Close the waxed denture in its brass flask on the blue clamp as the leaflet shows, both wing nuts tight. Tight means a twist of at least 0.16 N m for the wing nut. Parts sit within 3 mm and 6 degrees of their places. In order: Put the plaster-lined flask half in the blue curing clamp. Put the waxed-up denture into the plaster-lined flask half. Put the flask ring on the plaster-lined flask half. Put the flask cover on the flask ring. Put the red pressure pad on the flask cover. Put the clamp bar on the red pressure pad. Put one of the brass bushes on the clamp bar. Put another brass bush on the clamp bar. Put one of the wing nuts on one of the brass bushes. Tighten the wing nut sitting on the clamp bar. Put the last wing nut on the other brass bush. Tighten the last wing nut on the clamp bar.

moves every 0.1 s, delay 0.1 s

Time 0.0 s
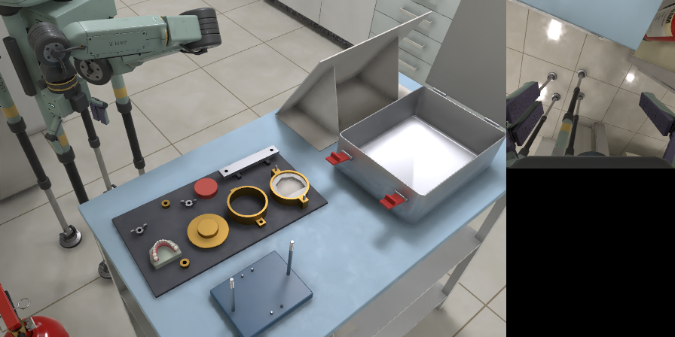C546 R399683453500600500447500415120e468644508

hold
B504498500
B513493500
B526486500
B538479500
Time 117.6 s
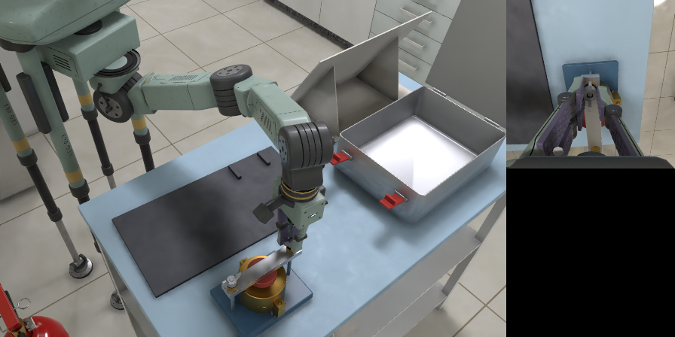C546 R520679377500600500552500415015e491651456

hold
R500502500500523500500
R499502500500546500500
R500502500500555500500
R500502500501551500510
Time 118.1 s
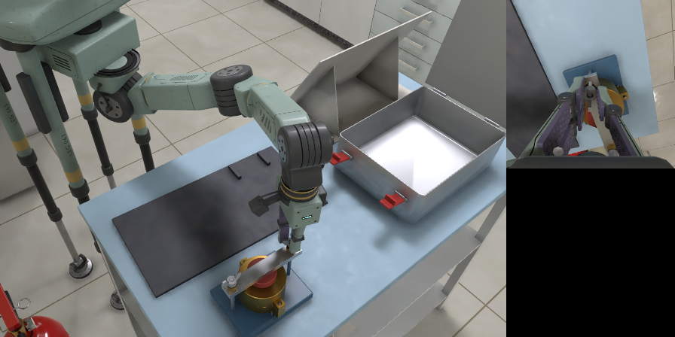C546 R520680377500600500520500402015e491651456

R500502500501533500508
hold
hold
R500497500
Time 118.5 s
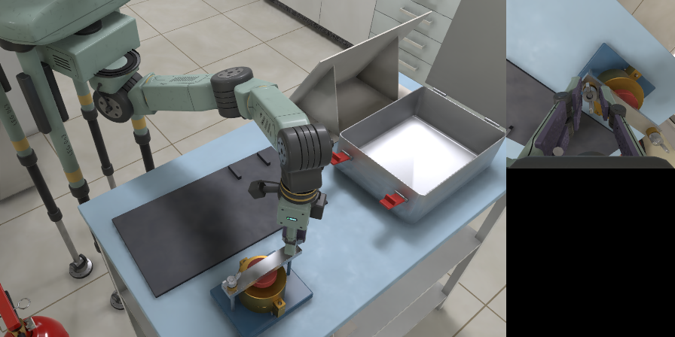C546 R520680377500600501472501404023e491652456

R500485500
R500475501500500500476
R503481504
R508495508499500500500
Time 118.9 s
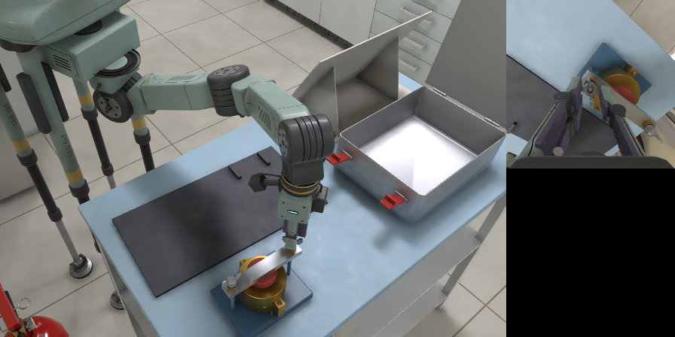C546 R520674377500600501472501404020e489649454

R513504512
R513507513
R508509509
R503511503
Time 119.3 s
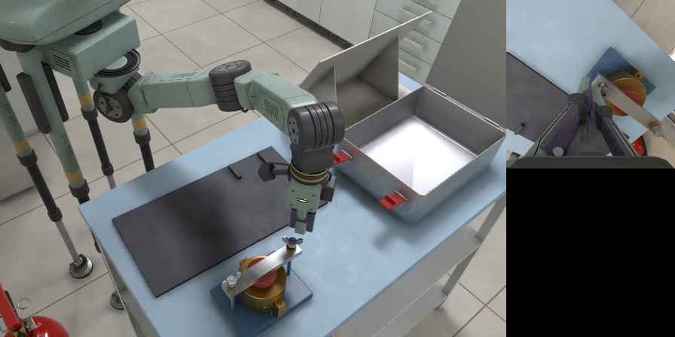C546 R524674382500600500472500404000e491649458

hold
R500502500
hold
hold
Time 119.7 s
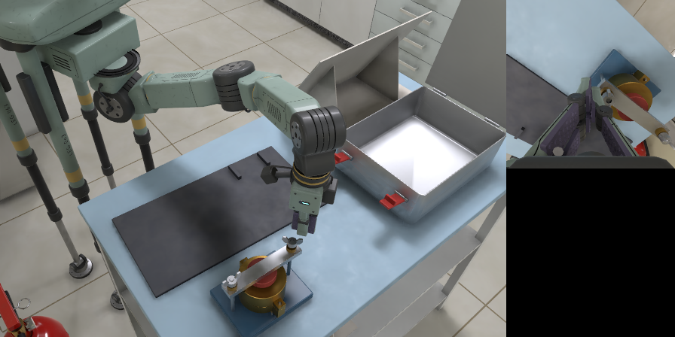C546 R525677383500600500472500404000e492650459

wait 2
R508501487500496500500
R514501475500491500500
R506501470501489500500
R496500472500489499500
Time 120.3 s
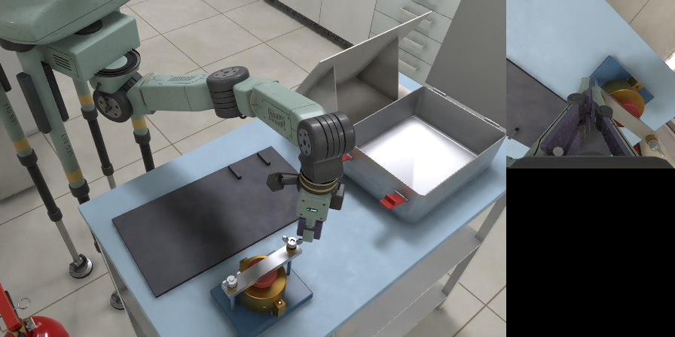C546 R528677378499600500478500402000e487650450

R485499483500490499500
R477500495500491499500
R473500502499492499500
R467499501499491500500
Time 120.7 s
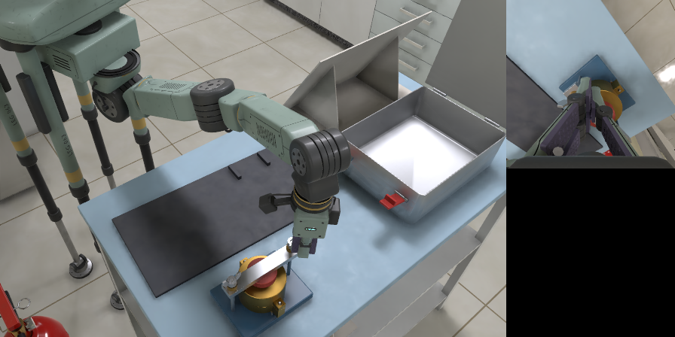C546 R523678371500600501493501400000e483650444

R469499503500489501500
R481500515500489501500
R496500526500489501500
R509500530500489501500
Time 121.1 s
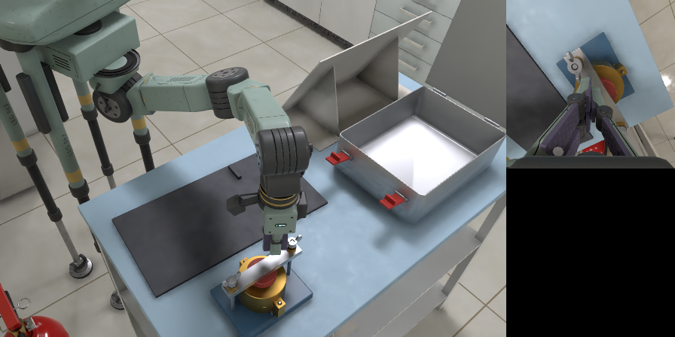C546 R511678373501600500508500400000e490650455

R519500525501489501500
R527501517501489501500
R531501507501489500500
R531501497500489500500
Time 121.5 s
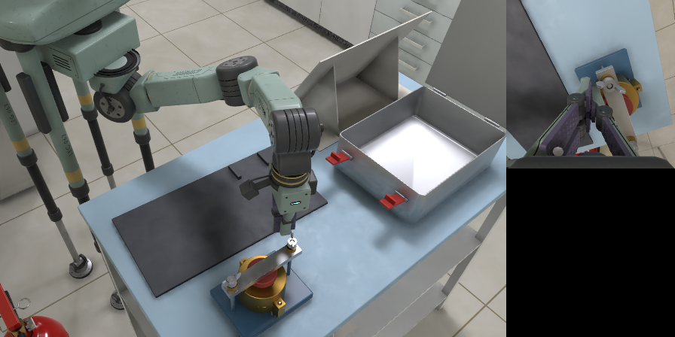C546 R518678384500600500524500403000e494650464

R527500486500489500500
R520501477500489499500
R506500474500489499500
R486500478500489499500
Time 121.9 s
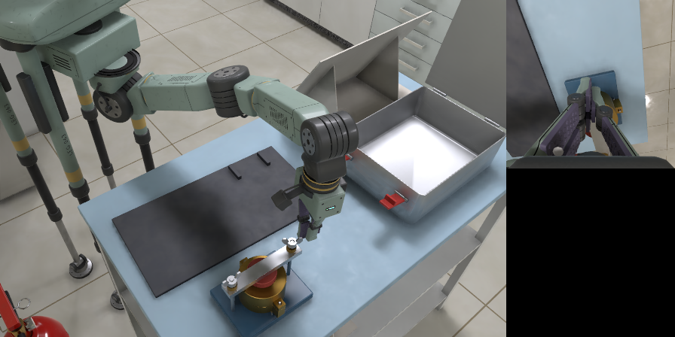C546 R529678379499600500540501409000e488650451

R472499480500489499500
R469499480500490499500
R471500485500490499500
R475501502500489500500
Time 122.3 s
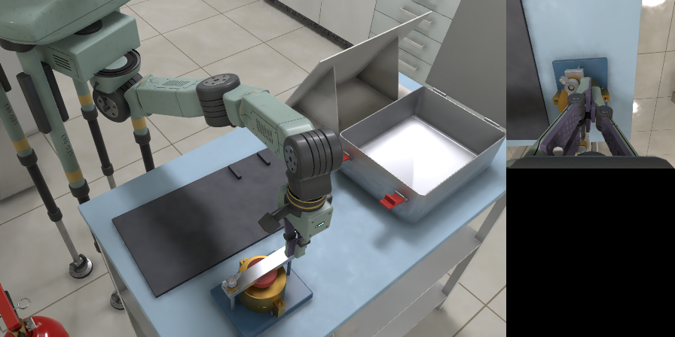C546 R520678370500600501555501416000e484650445

R483500520500489500500
R492500530500489500500
R501500531500489501500e518504534
R513500528500489501500
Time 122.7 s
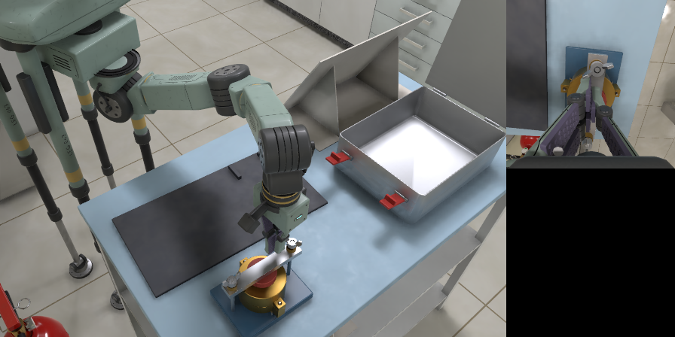C546 R512678375501600500568499426000e491650457

R522500522500489501500
R528500514501489501500
R530501504500489501500
R529501492500489500500
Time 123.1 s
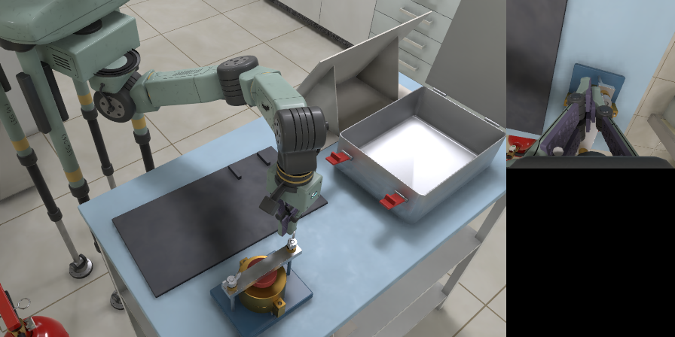C546 R520678385500600500579500439000e494650464

R519501482500489500500
R501500474500489499500
R487500469500490499500
R484500465500490499500
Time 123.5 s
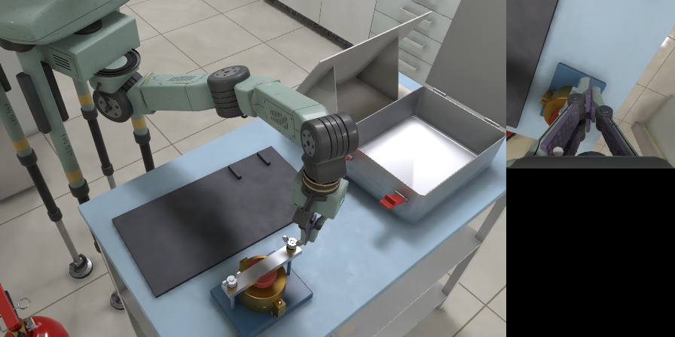C546 R528678379499600500588501453000e489650452

R483500472500489499500
R477500488500489499500
R475499506500490499500
R478499519499490500500
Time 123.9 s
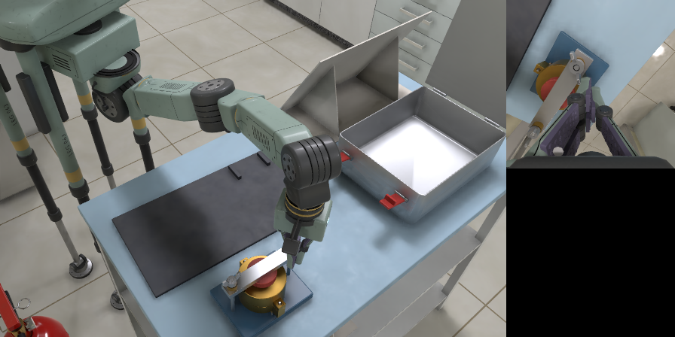C546 R520678368500600501595500468000e483650443

R483500526500489501500
R495500531500489501500
R506500529500489501500
R517500527500489501500
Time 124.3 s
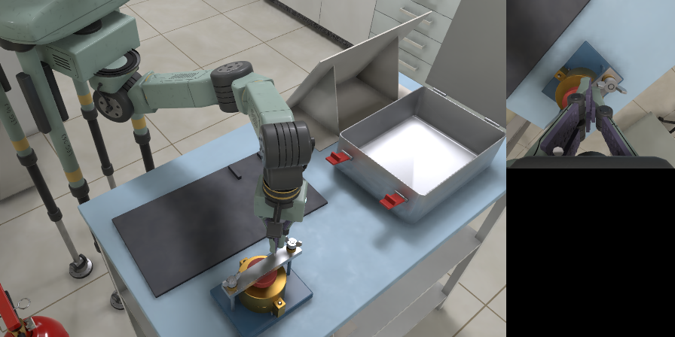C546 R513678378501600500599499483000e492650460

R524500519500489501500
R528500509501489501500
R526500496501489500500
R515500479500489500500
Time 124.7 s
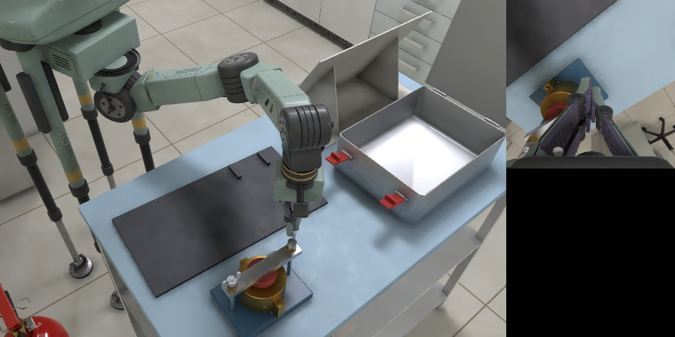C546 R522678386500600500600500500000e494650465

R505500468500490500500
R504500467500491499500
R505500471500492498500
R495500478500491498500
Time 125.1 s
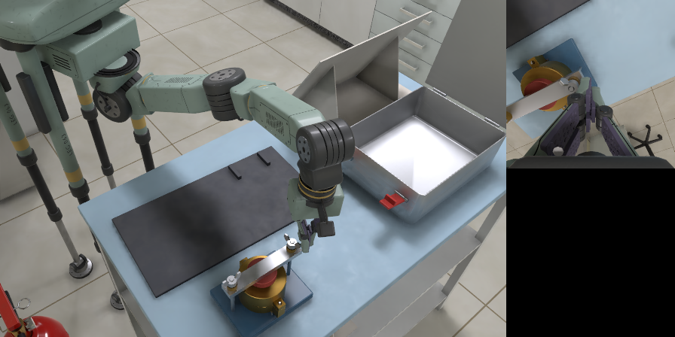C546 R527678375499600501599501516000e486650448

R480500485500490499500
R473499495499490499500
R470499506499490500500
R475499518500489500500
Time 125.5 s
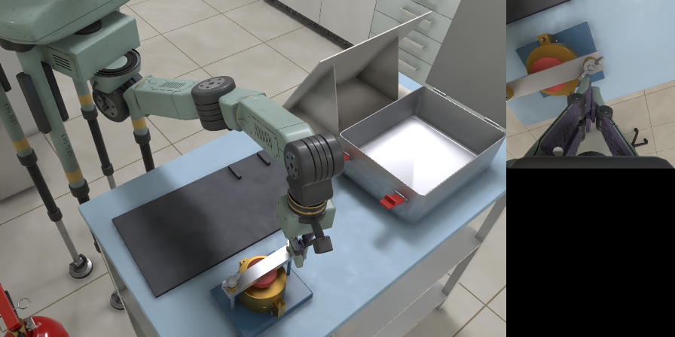C546 R521678369500600501595500530000e483649445

R482500526500489501500
R493500529500489501500
R502500531500489501500
R506499522500492501500
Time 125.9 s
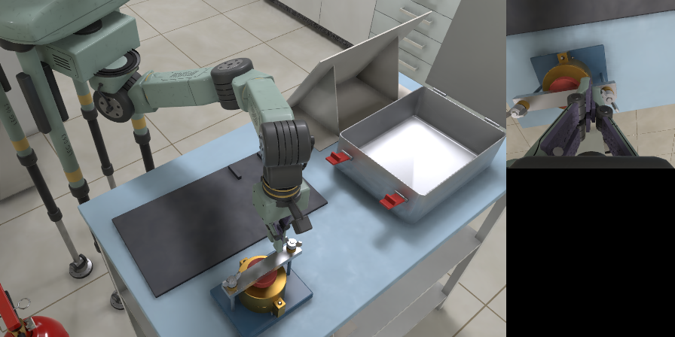C546 R513678379501600500589499546000e492649461

R504500511
hold
hold
hold
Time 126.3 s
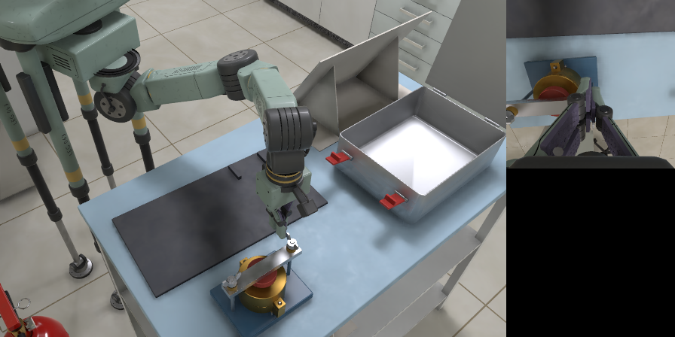C546 R514678385500600500586500552000e494649467

hold
hold
R501500500
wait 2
R500500500500500500536
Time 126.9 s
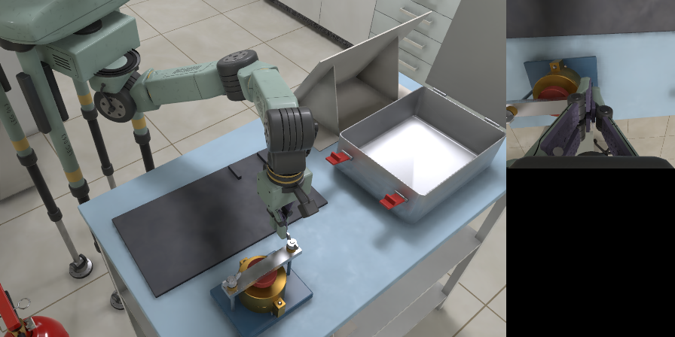C546 R514678385500600500586500552000e494649467

hold
hold
hold
hold
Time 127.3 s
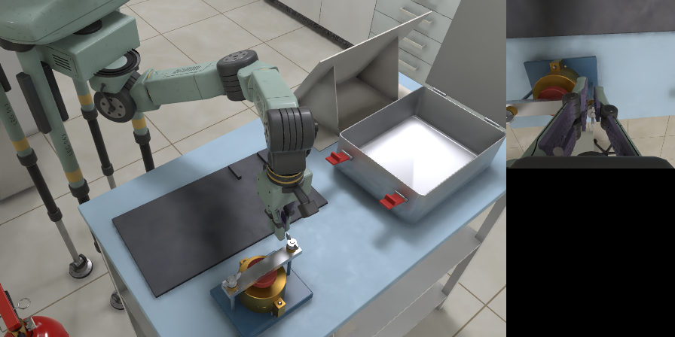C546 R514678385500600500586500552011e494649467

hold
hold
hold
hold
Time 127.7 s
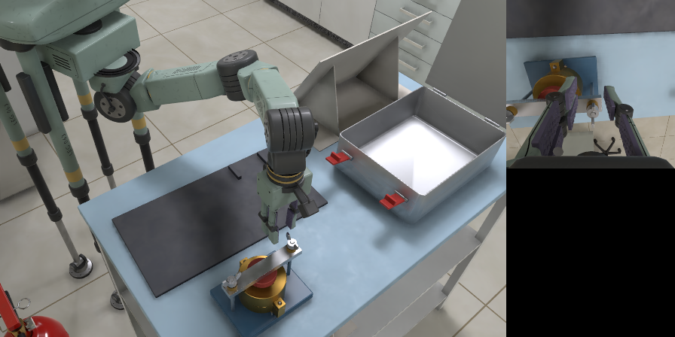C546 R514678385500600500586500552036e494649467

R502501497
R505503493500501500500
R509504489500502500500
R511505486500503500500
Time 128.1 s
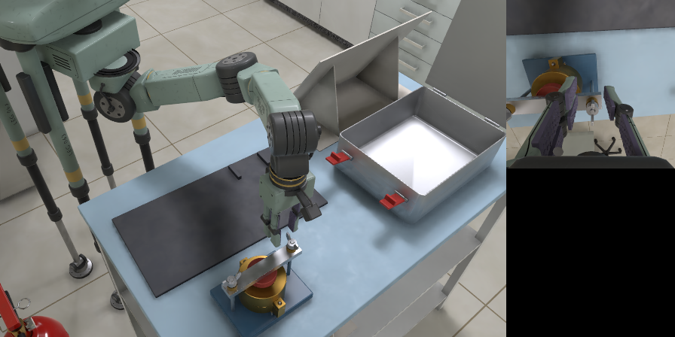C546 R516679383500600500586500551036e494649465

R510504487
R508504490500501500500
R504502494
hold
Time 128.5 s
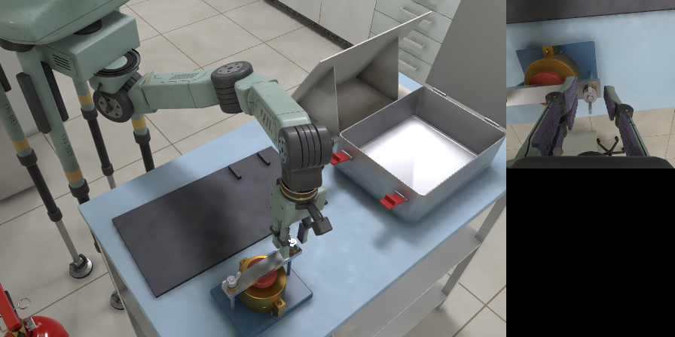C546 R520681378499600501587500549036e491650458

hold
R501500501500500499464
hold
R500500500
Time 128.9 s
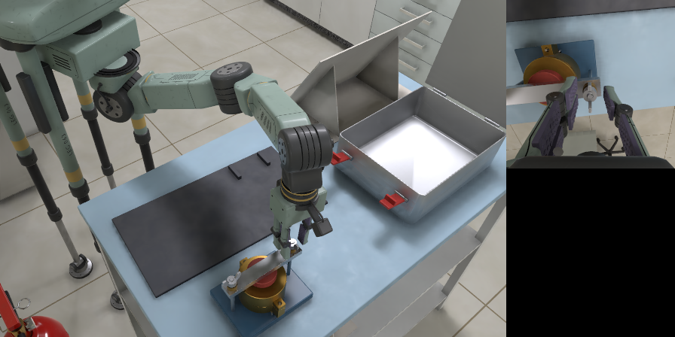C546 R520681378500600501587500549032e491650457

hold
hold
hold
hold
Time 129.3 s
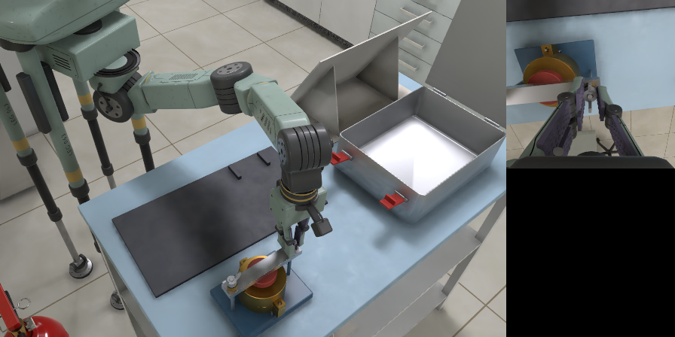C546 R520681377500600500587500549015e491650457

hold
R500500500500518501500
R500500500500537501500
R500500500500543500500
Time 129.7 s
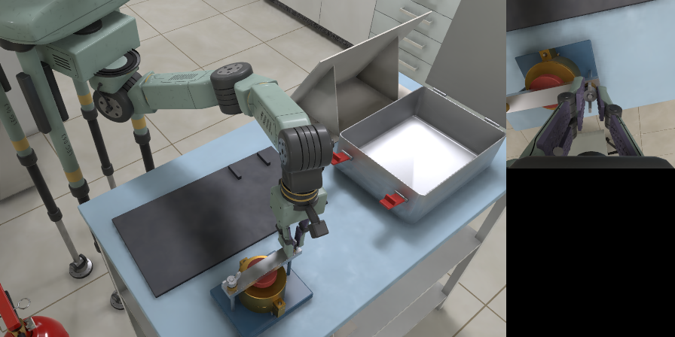C546 R520681377500600501595500531015e491650457

R500500500500542500500
R500500500500543500500
R500500500500542500500
R500500500500533501500
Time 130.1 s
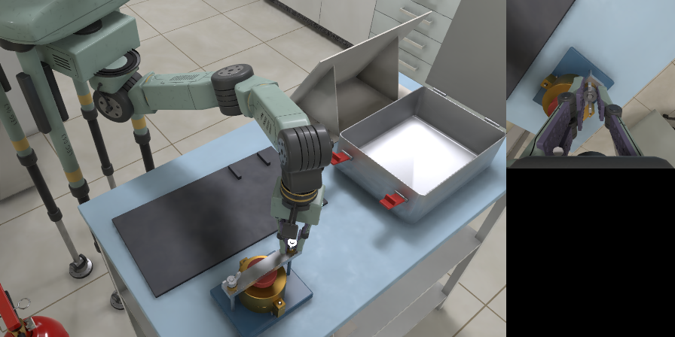C546 R520681377500600500595500468015e491651457

R500500500500525500500
R500500500500521500500
R500500500500519500500
R500500501500519500500
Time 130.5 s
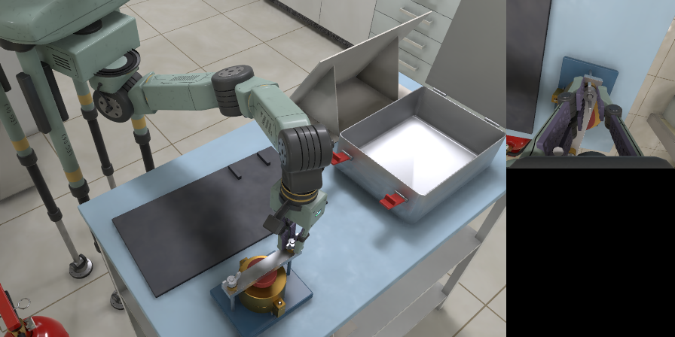C546 R520681377500600500576500434015e492652457

R500500501500519500500
R500500501500515500500
R500500501500509500500
R500500500500507500500
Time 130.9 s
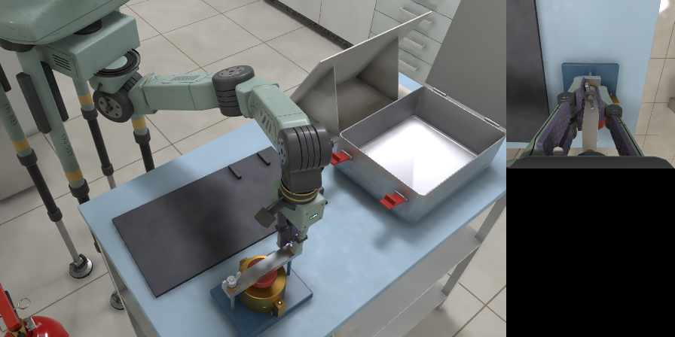C546 R520681377500600500558500418016e492652457

R500500500501507500500
R500500500500507500500
R501500500500507500500
R501500500500512500500
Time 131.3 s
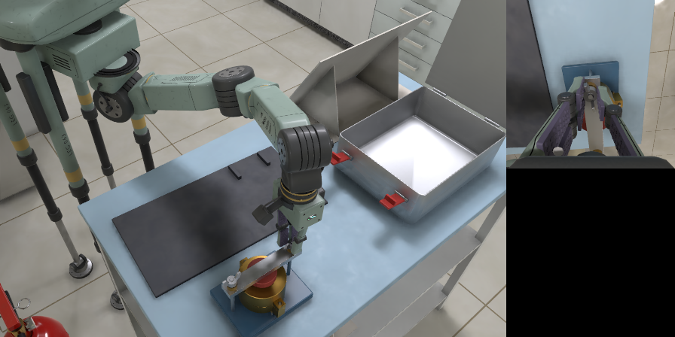C546 R520681377500600500549500413015e492652457

R500500500500516500500
R500500500500514500500
R500500500500510500500
R500500500500498500500
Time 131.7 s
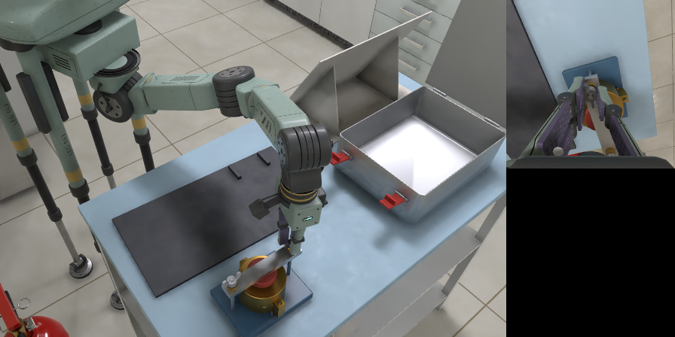C546 R520681377500600500532500405015e492652457

hold
hold
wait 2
R500500500500500500517
hold
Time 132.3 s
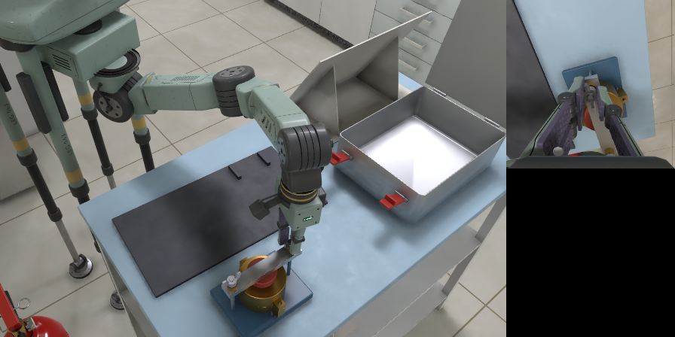C546 R520681377500600500535500406015e492652457

hold
hold
hold
hold
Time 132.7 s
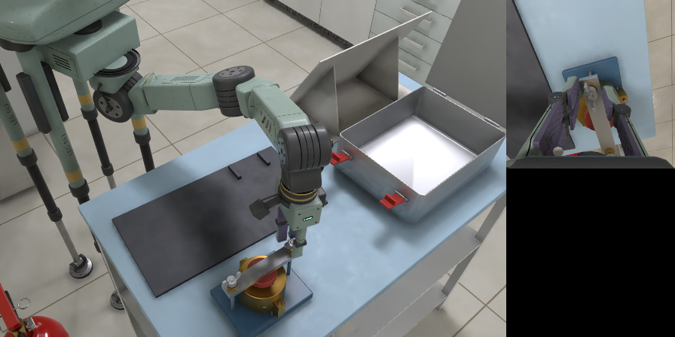C546 R520681377500600500535500406032e492652457

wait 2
R500488500
R499477501500500500518
R496471503
R493471507
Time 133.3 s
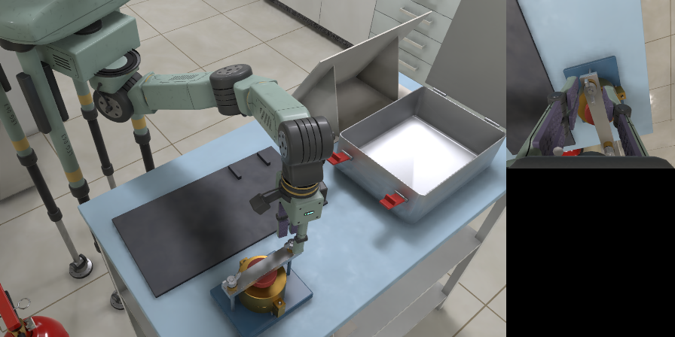C546 R520676377500600500535500406033e490650456

R485476517
R476483526
R473491531
R473497530
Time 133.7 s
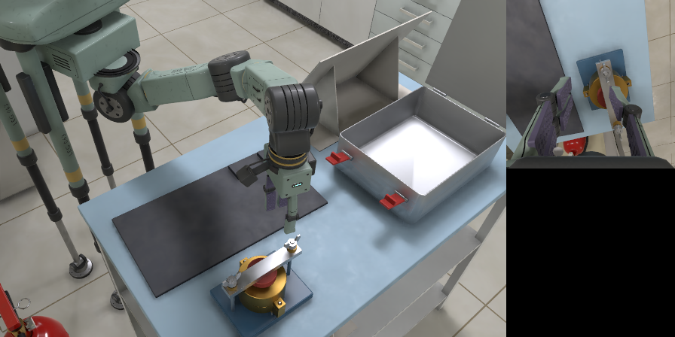C546 R513665384501600499535499406050e491644463

R478500525
R484500518
R492501509
R497501503
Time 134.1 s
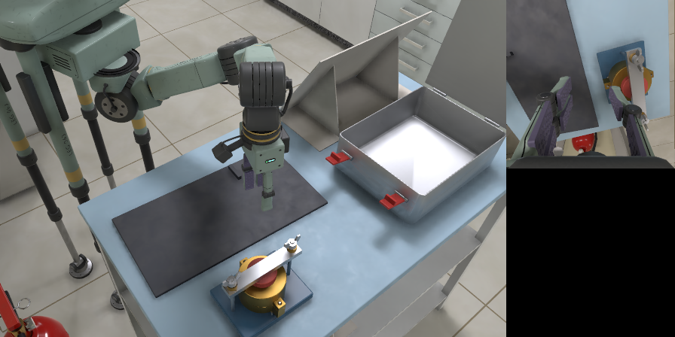C546 R504664395501600499535499406050e495644476

hold
hold
hold
hold
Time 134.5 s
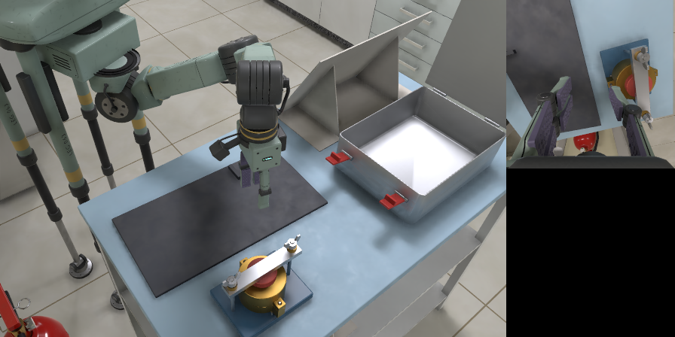C546 R503665396500600500535500406050e495644476

hold
hold
hold
hold
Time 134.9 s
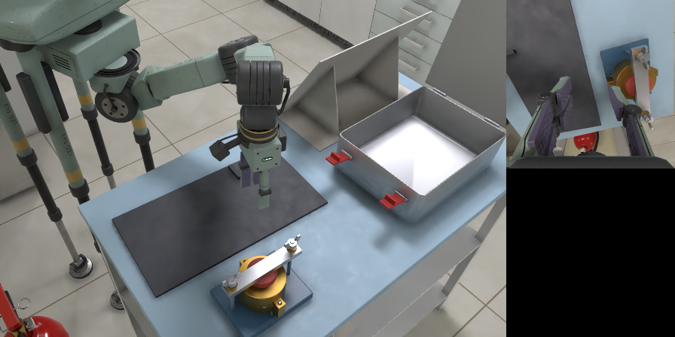C546 R503665396500600500535500406050e495644476

hold
hold
hold
hold
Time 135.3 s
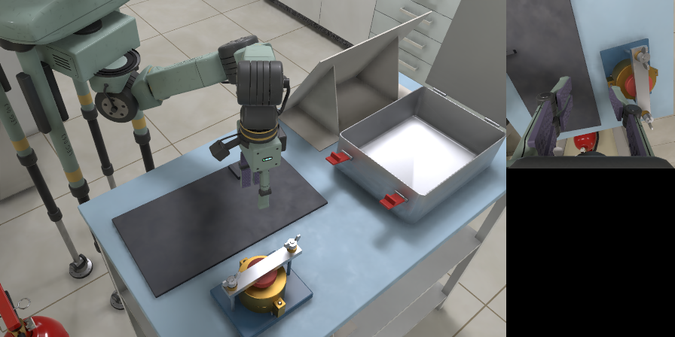C546 R503665396500600500535500406050e495644476

done
